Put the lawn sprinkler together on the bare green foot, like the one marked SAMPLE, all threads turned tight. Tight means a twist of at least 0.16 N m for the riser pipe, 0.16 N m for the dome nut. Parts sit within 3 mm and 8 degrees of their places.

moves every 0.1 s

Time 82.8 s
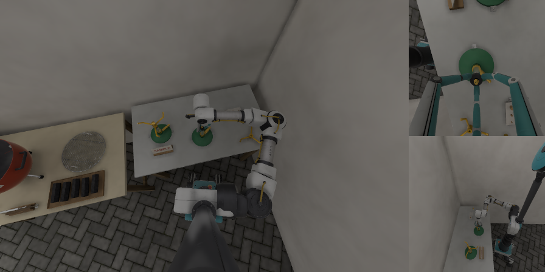C569 R495717348499600501544500590026t500479699i516509699m484509699e583656324

R499505499
R499505499
R499506499
R500506499
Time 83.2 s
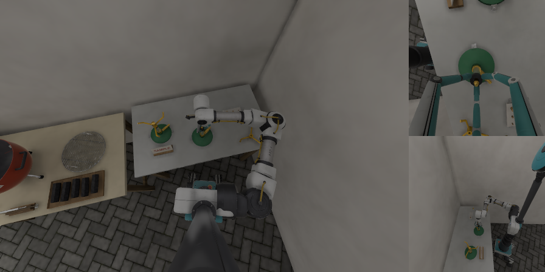C569 R495719348499600500544500590026t500479699i516509699m484509699e583657324

R500506499
R499506499
R499506499
R499505499
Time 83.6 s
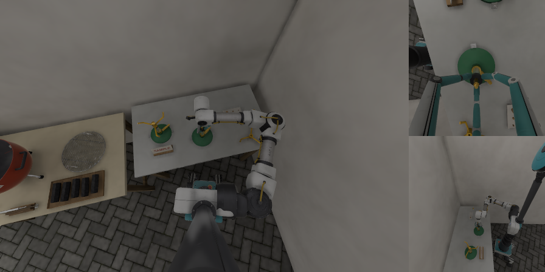C569 R495722348499600501544500590026t500479699i516509699m484509699e583659323

Ri492493497m509494497
hold
R499501499
R499501499499500500500
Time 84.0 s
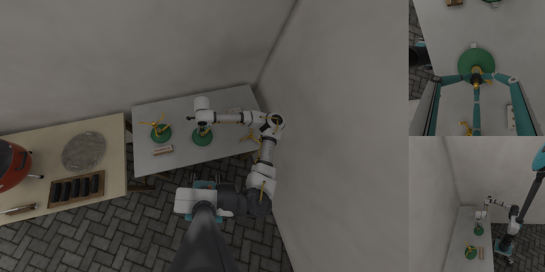C569 R495722349499600501544500590025t500479699i516509699m484509699e583659323

hold
hold
hold
R499499499
hold
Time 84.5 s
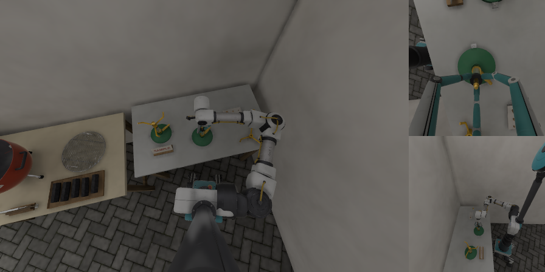C569 R495722349499600500544501590025t500479699i516509699m484509699e583659323

hold
hold
R499499499
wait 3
R499500499500499500500t500505499i494496498m506496498
R499501498t500501499i498499499m502499499
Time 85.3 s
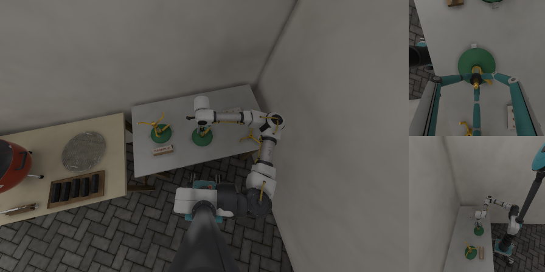C569 R495722348499600500544501590026t500479699i516509699m484509699e583659323

R499501498500498500500t500499500i501500500m499500500
R499498499t500499500i501500500m499501500
R499486499t500498500i502501500m498501500
R500471499501499502500t500497500i502501500m498501500
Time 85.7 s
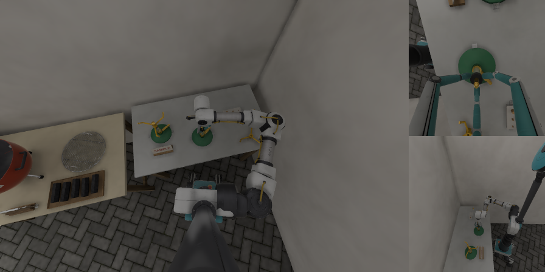C569 R495720348499600499542501591031t500477699i518511699m482510699e583659323

R503455499501499504500t500494500i506503500m493503500
R512448499501499505500t500490500i510506500m489506500
R530456499501498507500t500493500
R548473498502497509500
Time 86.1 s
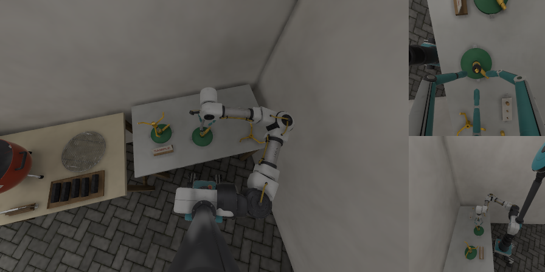C569 R502704348492600501541502591053t500467699i528516699m472516699e590652320

R562491498502497509500
R566502497502497508500
R565510498502497505500
R563514498503497504500e554512448
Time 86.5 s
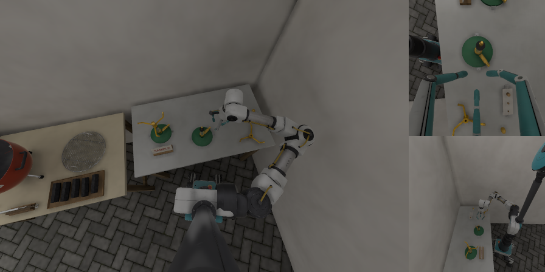C569 R523705347482598504537503593054t500467699i529517699m471516699e611657305

R562518498503497502500e547510448
R562520497503497501500e543509446
R561522497503497500500e537508447
R561523498503497499500
